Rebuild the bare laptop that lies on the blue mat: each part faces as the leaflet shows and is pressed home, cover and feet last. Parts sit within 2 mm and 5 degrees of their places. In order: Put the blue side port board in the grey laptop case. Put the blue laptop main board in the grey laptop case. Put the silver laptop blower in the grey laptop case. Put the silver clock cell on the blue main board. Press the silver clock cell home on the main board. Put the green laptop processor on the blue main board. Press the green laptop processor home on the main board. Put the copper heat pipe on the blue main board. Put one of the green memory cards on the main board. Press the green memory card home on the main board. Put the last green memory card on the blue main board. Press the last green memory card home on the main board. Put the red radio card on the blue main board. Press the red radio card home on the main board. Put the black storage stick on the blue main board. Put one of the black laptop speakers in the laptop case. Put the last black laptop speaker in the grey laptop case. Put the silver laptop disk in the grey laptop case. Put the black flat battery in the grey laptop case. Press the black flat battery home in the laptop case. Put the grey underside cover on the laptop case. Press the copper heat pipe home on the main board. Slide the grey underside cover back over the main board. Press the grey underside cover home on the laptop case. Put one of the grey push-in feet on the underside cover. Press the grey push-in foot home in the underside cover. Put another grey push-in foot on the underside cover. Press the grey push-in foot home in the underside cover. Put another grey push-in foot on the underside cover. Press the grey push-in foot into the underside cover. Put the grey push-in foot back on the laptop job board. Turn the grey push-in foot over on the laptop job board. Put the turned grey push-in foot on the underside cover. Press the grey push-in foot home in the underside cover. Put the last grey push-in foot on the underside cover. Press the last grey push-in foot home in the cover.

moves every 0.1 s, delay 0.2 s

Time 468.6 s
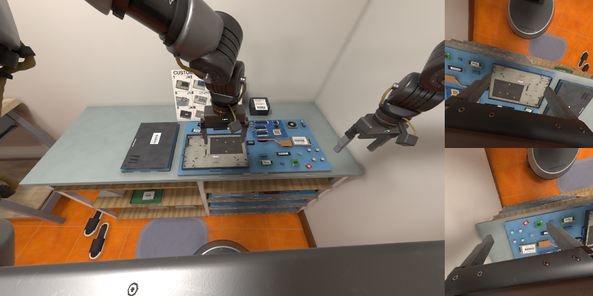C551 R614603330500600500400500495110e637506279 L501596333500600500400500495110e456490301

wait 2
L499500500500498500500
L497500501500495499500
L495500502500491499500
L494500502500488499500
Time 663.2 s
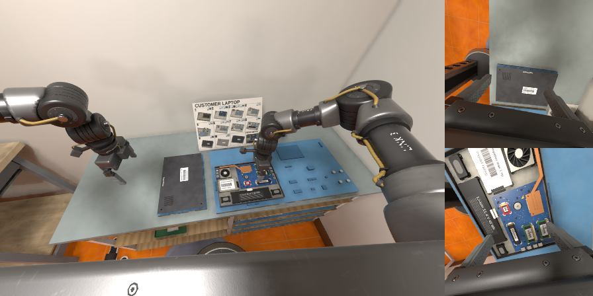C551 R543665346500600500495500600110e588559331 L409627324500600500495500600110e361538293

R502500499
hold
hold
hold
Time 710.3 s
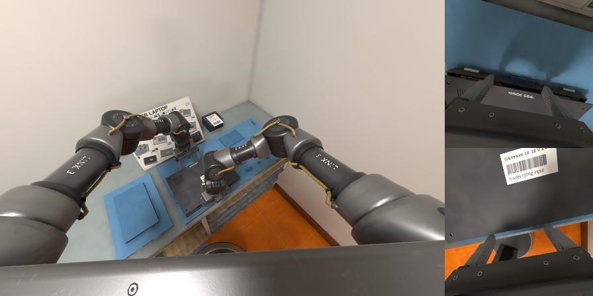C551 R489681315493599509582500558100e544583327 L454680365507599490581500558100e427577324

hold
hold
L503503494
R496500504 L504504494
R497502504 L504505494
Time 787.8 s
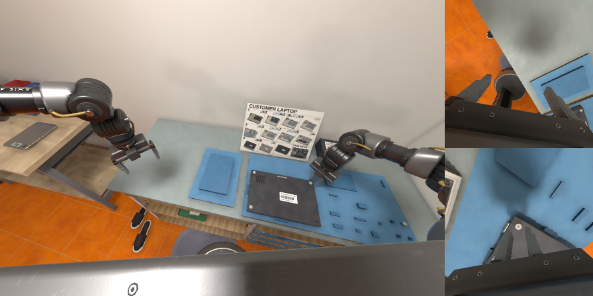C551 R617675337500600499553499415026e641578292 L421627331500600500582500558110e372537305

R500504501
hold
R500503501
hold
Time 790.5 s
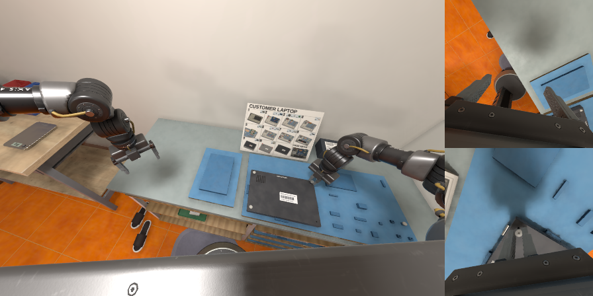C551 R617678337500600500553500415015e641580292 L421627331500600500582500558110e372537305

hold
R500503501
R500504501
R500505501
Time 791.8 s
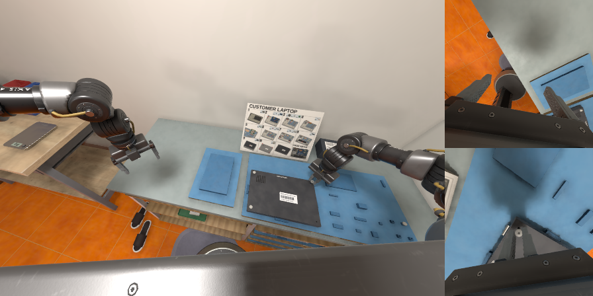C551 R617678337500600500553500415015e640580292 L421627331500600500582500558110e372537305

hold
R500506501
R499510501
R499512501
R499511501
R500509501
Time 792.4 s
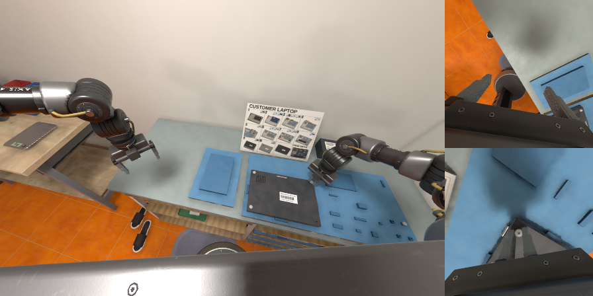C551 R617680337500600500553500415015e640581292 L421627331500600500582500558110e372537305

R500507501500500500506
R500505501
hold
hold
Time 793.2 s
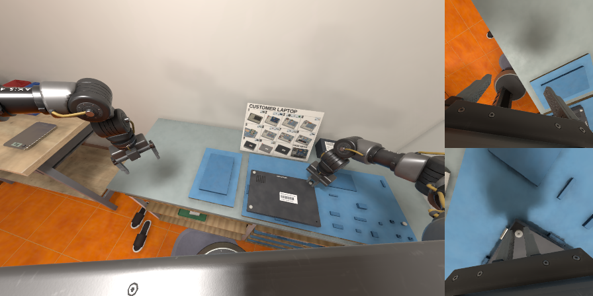C551 R617683337500600500553500415021e639583293 L421627331500600500582500558110e372537305

R500496501
hold
hold
hold
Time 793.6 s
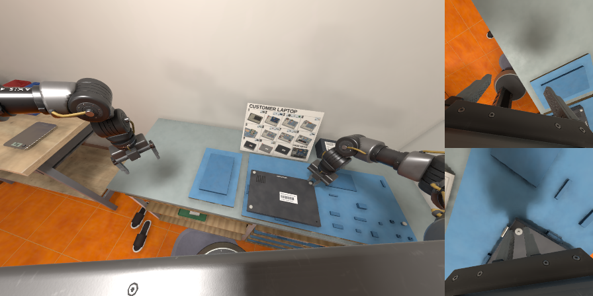C551 R617680337500600500553500415021e640582292 L421627331500600500582500558110e372537305

R500502501500500500479
hold
hold
hold
R500503501
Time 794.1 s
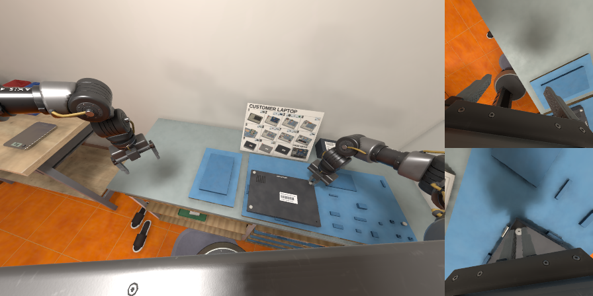C551 R617681337500600500553500415005e640581292 L421627331500600500582500558110e372537305

R500506501
R500509501
R500510502
R500512502
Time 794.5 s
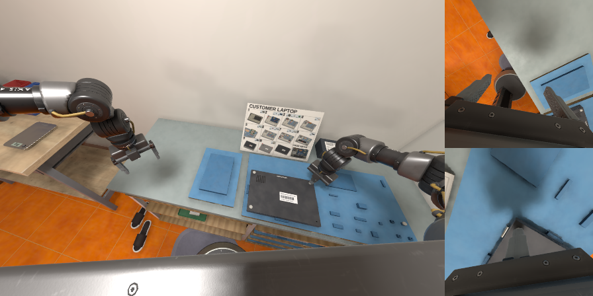C551 R617681337500600500553500415000e640582292 L421627331500600500582500558110e372537305

R500515502
R500516501
hold
hold
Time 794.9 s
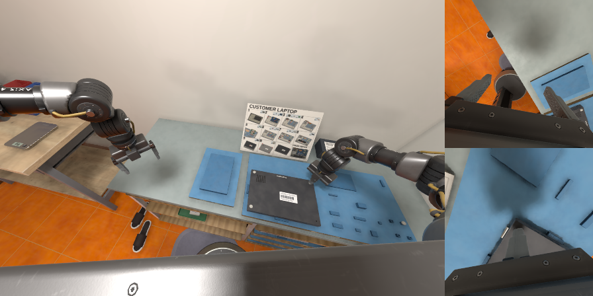C551 R618682339501600501553500415000e640583294 L421628332501600500582499558110e373537306

R500508501499498501510
R500501501499495501508
R500498501499489500500
R500495502500485500500
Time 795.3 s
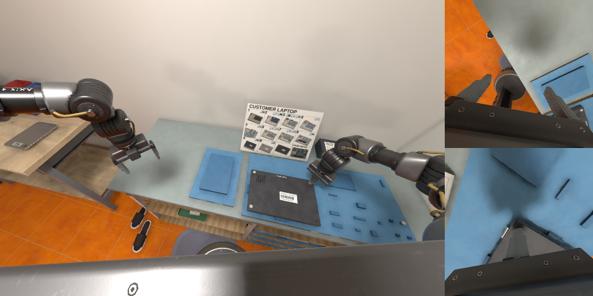C551 R618682339500600501554500416000e640582294 L421628332501600500582499558110e373537306

R499495500500482500500
R499496499500481500508
R500498500500481500500e504491498
R501499501500481500507
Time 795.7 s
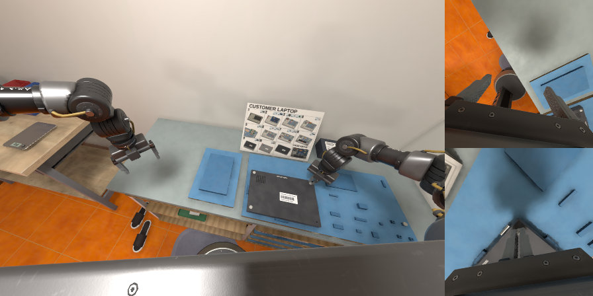C551 R617680337500600500569500427006e640581292 L421627331500600500582500558110e372537304

R501500502500481500500
R501500502500481500504
R500499502500481500500
R500498501500482500503
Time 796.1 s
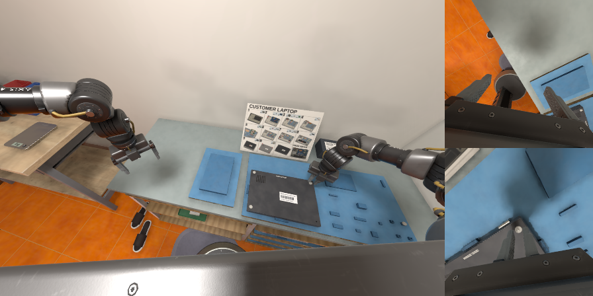C551 R617679337500600500585500448019e640579293 L421628331500600500582500558110e372537305

R500498500500484500500
R500499500500487500500
R500501501500492500500
R500502502
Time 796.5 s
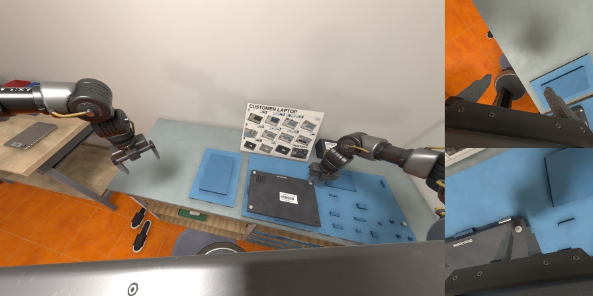C551 R617678337500600500596500471026e641578293 L421628331500600500582500558110e372537305

R500502502499499500500
hold
hold
hold
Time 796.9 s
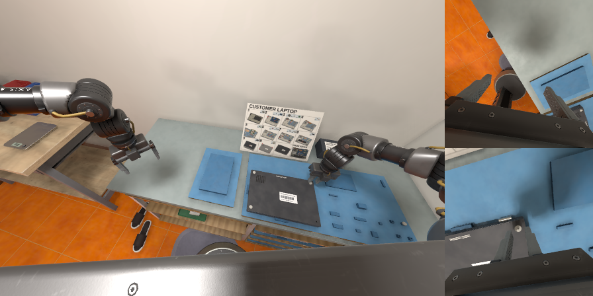C551 R617678337500600500598500478026e641577293 L421628331500600500582500558110e372537305

R500508501
R499515501500500500496
R499518501
R499515502
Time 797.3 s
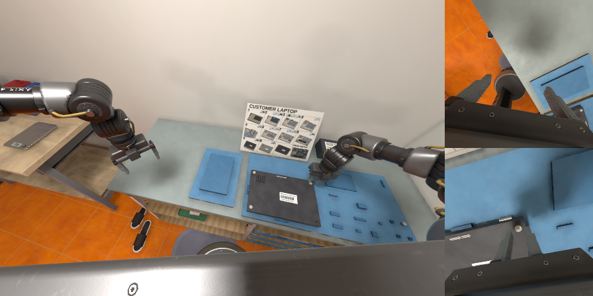C551 R617678337500600500598500478026e640578293 L421628331500600500582500558110e372537305

R500510501
hold
hold
R500501501500500500496
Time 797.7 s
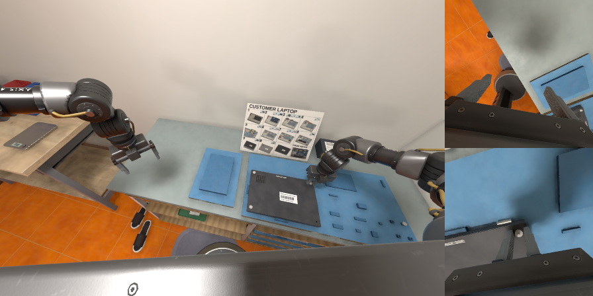C551 R617684337500600500598500478022e639581294 L421628331500600500582500558110e372537305

hold
R500501502500500500494
hold
hold
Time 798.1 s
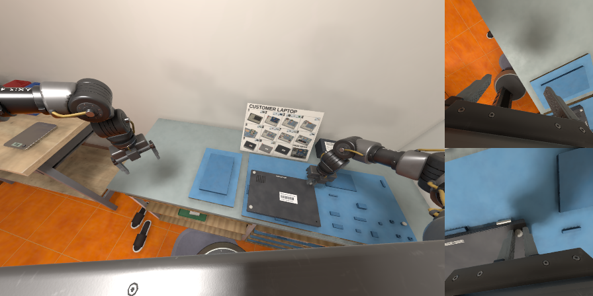C551 R617684337500600500598500478018e639581294 L421628331500600500582500558110e372537305

R500502501
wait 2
R501491500
R505483497
R518483487
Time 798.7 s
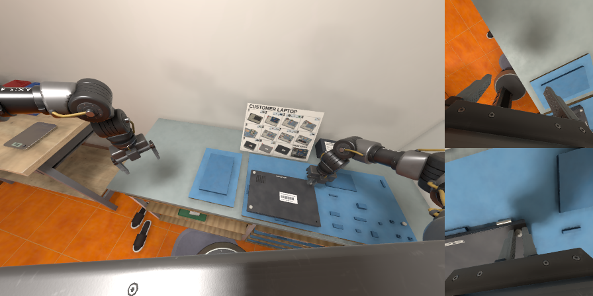C551 R617684337500600500598500478015e639581294 L421628331500600500582500558110e372537305

R532492475
R542498468
R544501466
R544501466
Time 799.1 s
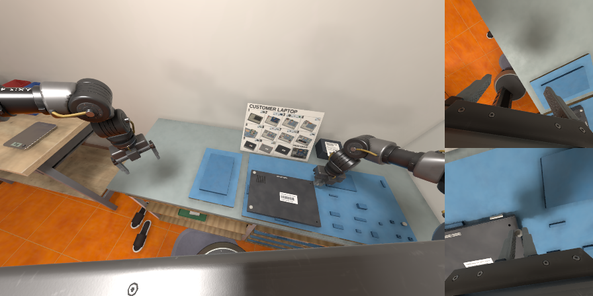C551 R624677332500600500598500478015e645576287 L421628331500600500582500558110e372537304

R543501467
R543501468
R543502467
R543502467
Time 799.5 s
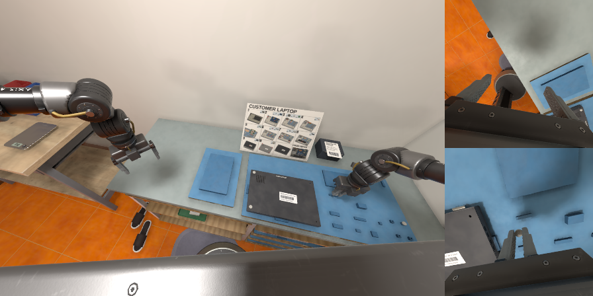C551 R641677318500600500598500478015e652571274 L421627331500600500582500558110e371537305

R544501467
R544501466
R543501466
R543501467
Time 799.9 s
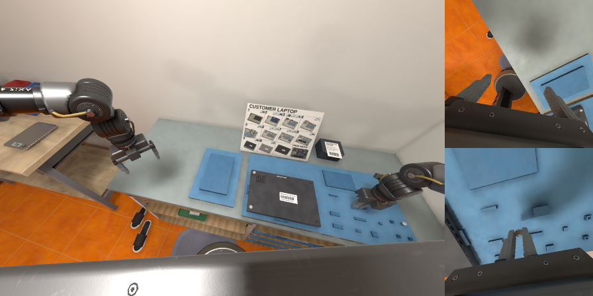C551 R658677304500600500598500478015e656565262 L421628331500600500582500558110e372537305

R544501467
R543501467
R543502467
R539506470
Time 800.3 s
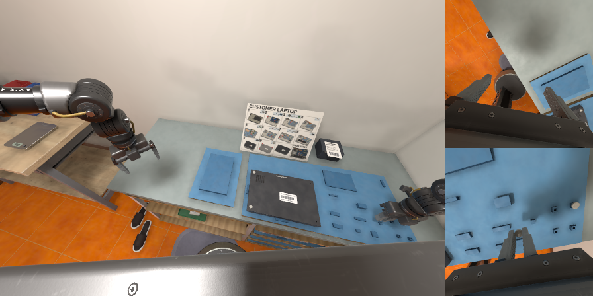C551 R676677291500600500598500478015e658562255 L421628331500600500582500558110e372537305

R532511476
R519516486
R508517494
R501512500
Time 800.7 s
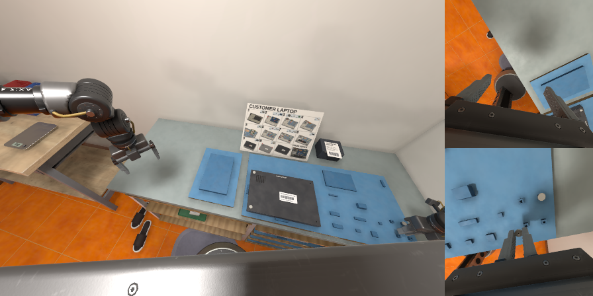C551 R691679278500600500598500478015e658562254 L421628331500600500582500558110e372537305

hold
R500501501
hold
hold
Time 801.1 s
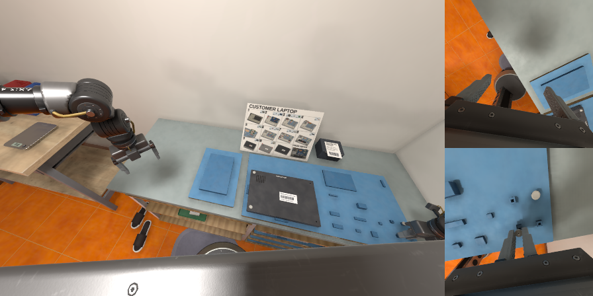C551 R693683276500600500598500478015e657566255 L421628331500600500582500558110e372537305

hold
hold
R501507503
R502512503
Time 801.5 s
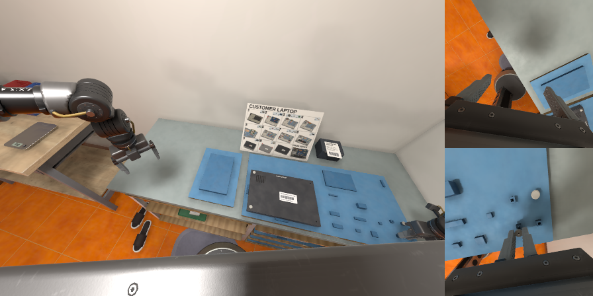C551 R693683277500600500598500478015e658566255 L421628331500600500582500558110e372537305

R501514502
R501510502
R500506502
hold
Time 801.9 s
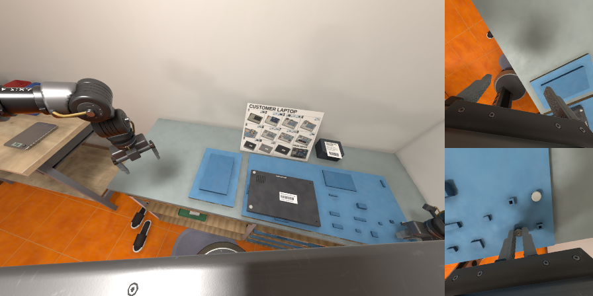C551 R694687277500600500598500478015e657569257 L421628331500600500582500558110e372537305

hold
hold
R500503501
R500502501500501500515
hold
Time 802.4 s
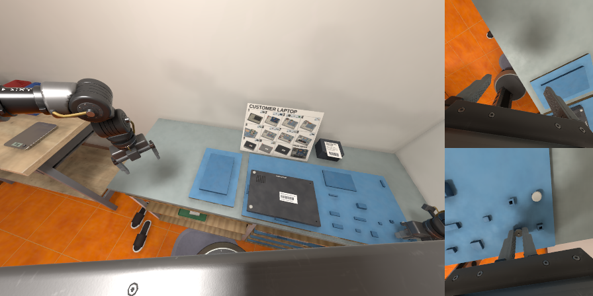C551 R694687277500600500598500478015e657570258 L421628331500600500582500558110e372537305

hold
hold
R500500501
R500499501503500499500
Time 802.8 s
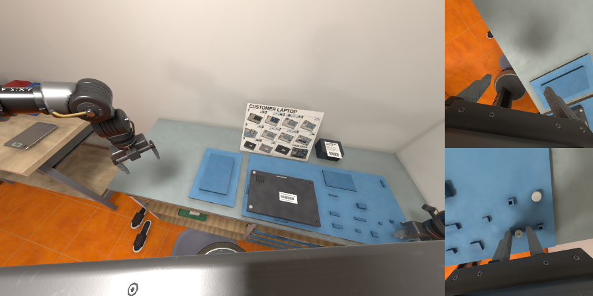C551 R694688277500600500597500478030e656570257 L421628331500600500582500558110e372537305

R500499501506500499500
R500500500511500498500
R500500500515500497500
R500500500518500496500
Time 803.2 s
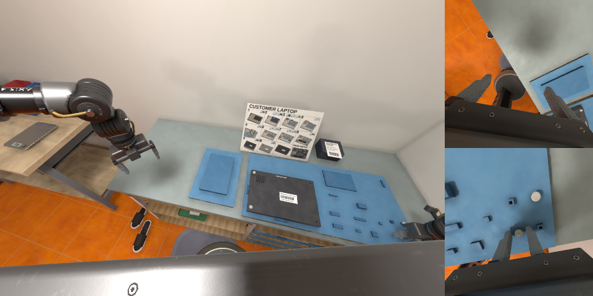C551 R694687277501600506597500478030e657569255 L421628331500600500582500558110e372537305

R500500502520500495500
R499501502521500495500
R499501502521500495500
R500501501521500495500
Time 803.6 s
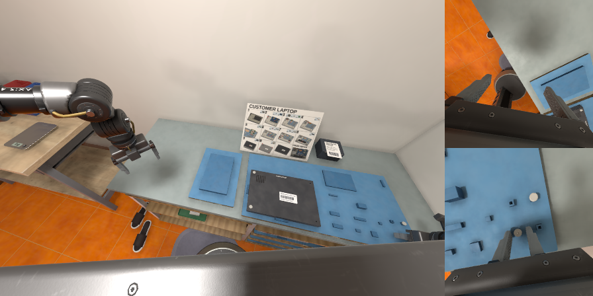C551 R694687277507595530598499478030e658566250 L421628331500600500582500558110e372537305

R500501501521500496500e493533494
R499501501522500496500
R499501503522500495500
R499502501521500495500
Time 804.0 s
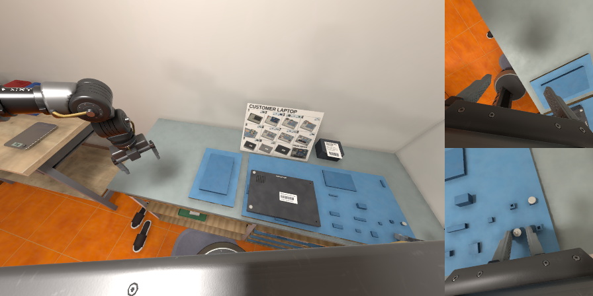C551 R695687277513583555598500478030e657574248 L421628331500600500582500558110e372537305

R499502501521500495500
R499501501519500496500
R499502501516500496500
R502502496512502496500
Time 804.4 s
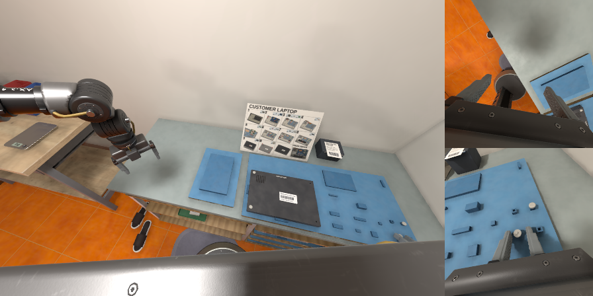C551 R694687278517563576598500478030e651592241 L421628331500600500582500558110e372537305

R505503492507504496500e473534471
R501501498506502497500e484518482
R496501506506499499500e493508492
R494501510506497500500e496503495
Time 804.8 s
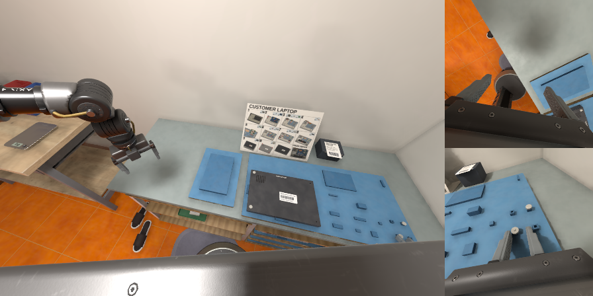C551 R696687276521551583597499476031e640609228 L421628331500600500582500558110e372537305

R496501507505498499500e498502497
R499501503504500499500e498501496
R499501502503500499500
hold
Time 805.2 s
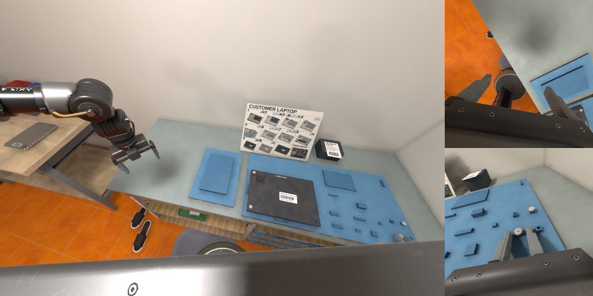C551 R694687277520544587598500478030e637611227 L421628331500600500582500558110e372537305

hold
hold
hold
R499501502500500500496
R498501503500500500492
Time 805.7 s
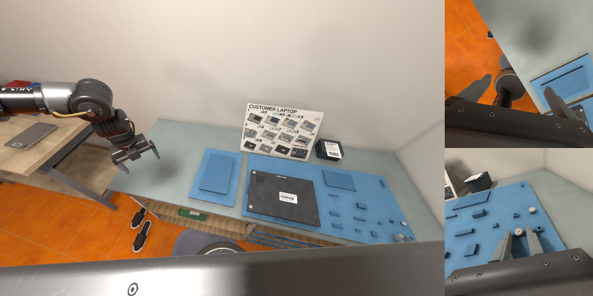C551 R694687278520542588598500478030e637612226 L421628331500600500582500558110e372537305

R498501504
hold
hold
hold
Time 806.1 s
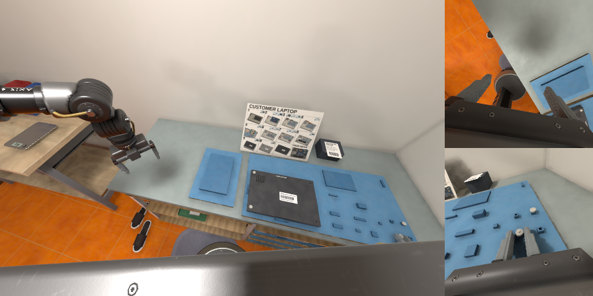C551 R694687278520542588598500478022e637612227 L421628331500600500582500558110e372537305

R499501501500500500496
hold
R499501501500500500493
hold
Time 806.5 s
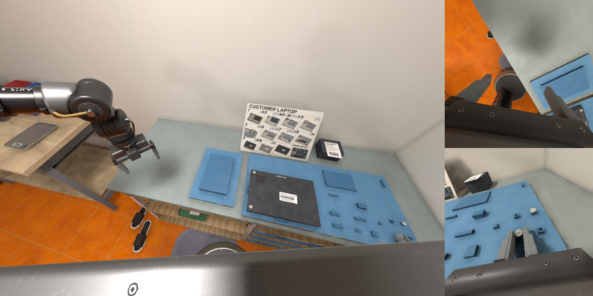C551 R694687278520542589598500478018e637612227 L421628331500600500582500558110e372537305

hold
hold
R499501502499500500495
hold
hold
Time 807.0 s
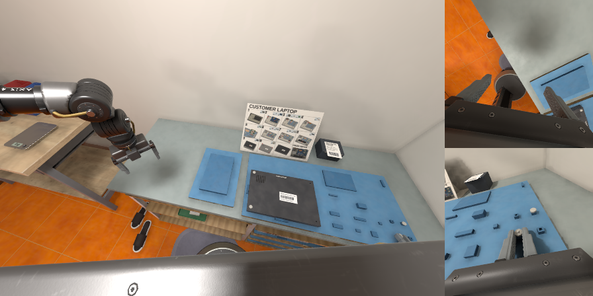C551 R694687278520542589598500478015e637612227 L421628331500600500582500558110e372537305

hold
R500500501e502498500
R500498501e503497502
R500495501e504495502
R500493501e506493504
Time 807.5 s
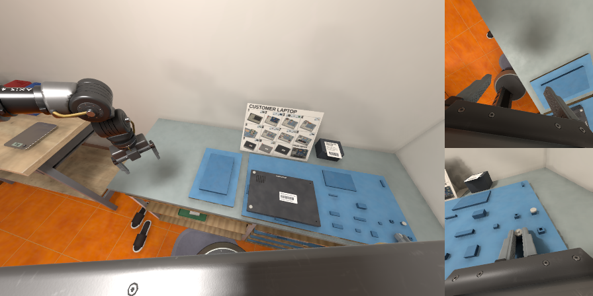C551 R694687279520543588598500478015e637612228 L421628331500600500582500558110e372537305

R498492499498501500500e511487513
R494489499496500501500e516481521
R492489501e515480520
R494490500497499501500e512484512
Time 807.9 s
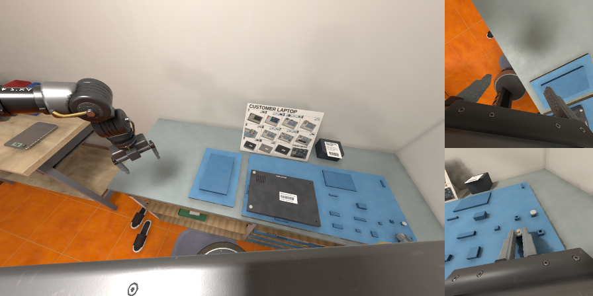C551 R694685278520543588597500477015e640609232 L421628331500600500582500558110e372537305

R496494497496500500500e512482500
R495493500497500501500e512480493
R494494504e508486493
R496497504500499501500e503496494
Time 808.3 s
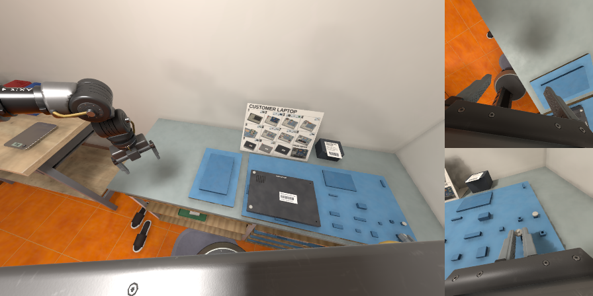C551 R692681277521548585597499477015e646601238 L421628331500600500582500558110e372537305

R498501502500499500500
hold
hold
hold
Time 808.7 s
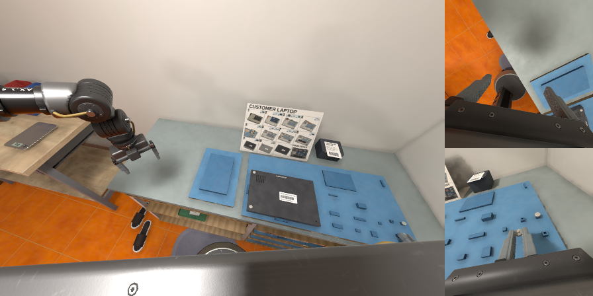C551 R691680278519549585598500478015e648597238 L421628331500600500582500558110e372537306

hold
R499500501
R499500501
hold
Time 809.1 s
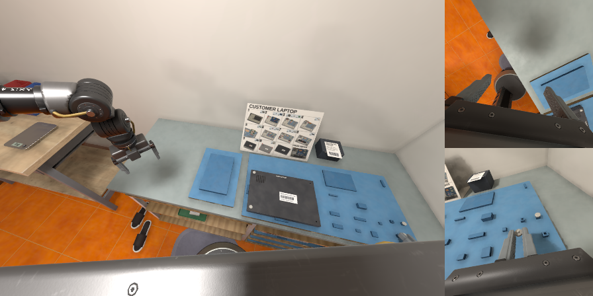C551 R691679278519549585598500478015e648597238 L421628331500600500582500558110e372537305

hold
R499500501501504506500
R498500501503508514500
R497500501504513523500e503494491
R496501501505516528500
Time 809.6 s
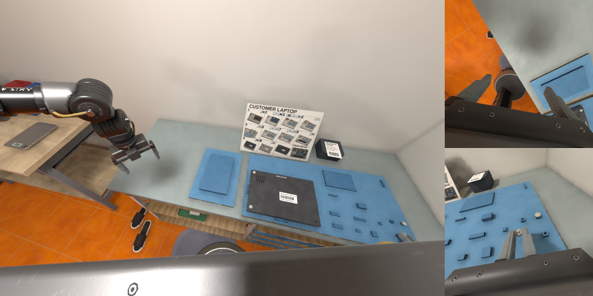C551 R690679278519549585597502477015e648597238 L421628331500600500582500558110e372537305

R496501501506518531500e503490489
R495501502506519532500e504492490
R496501502506519532500
R496501502506519532500
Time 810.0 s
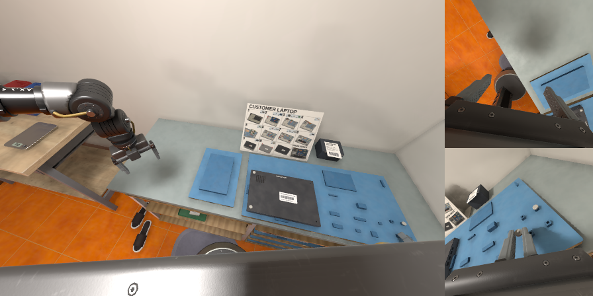C551 R689679278519550585583538459015e650594236 L421628331500600500582500558110e372537305

R496501502506519532500
R496500502506519532500
R496501501505519532500
R496501501505520532500
